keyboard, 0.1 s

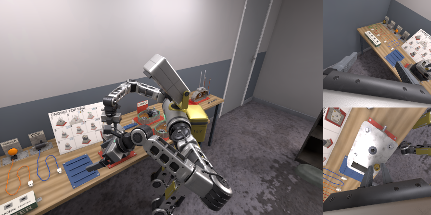R -285 656 895, 0 100 0, 100 0 -8, 23. L -221 472 481, -81 58 10, 11 -1 99, 110. Base. Camera 893, 2 47 88, 100 -4 0

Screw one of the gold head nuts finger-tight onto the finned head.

R> q10 z5
